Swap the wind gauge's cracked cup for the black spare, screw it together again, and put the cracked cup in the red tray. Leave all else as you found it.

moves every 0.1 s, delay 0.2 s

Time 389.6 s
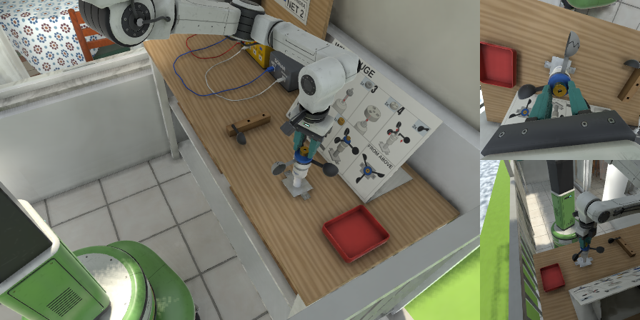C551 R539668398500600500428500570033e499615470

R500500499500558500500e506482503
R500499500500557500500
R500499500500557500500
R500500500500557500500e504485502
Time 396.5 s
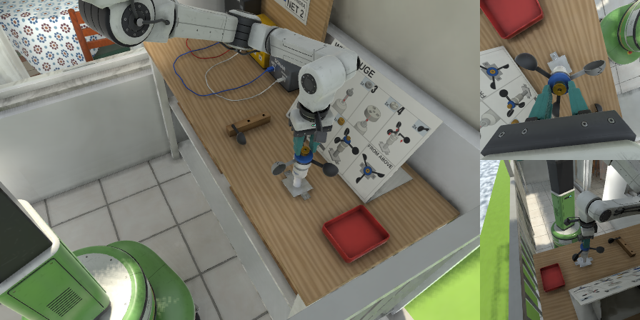C551 R539667398500600500402500479033e497621469

R500500500500529500500
R500500500500543500500e505484505
R500500500500552500500
R500500500500557500500e507480505
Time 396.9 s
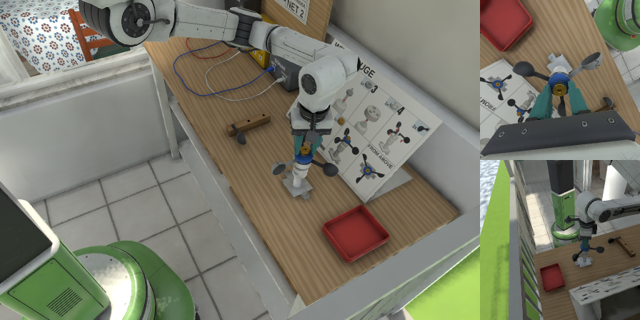C551 R539667398500600500401500516033e498618470

R500500500500557500500
R500499500500557500500
R499500499500557500500e506481503
R500500500500558500500
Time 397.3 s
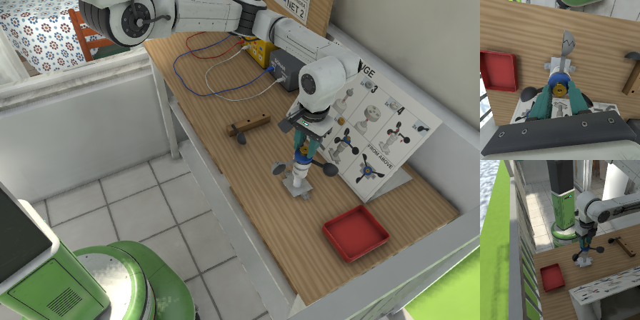C551 R539667398500600500436500577033e500612471

R500500500500558500500
R500500500500557500500e505486500
R500500500500557500500
R500499500500557500500
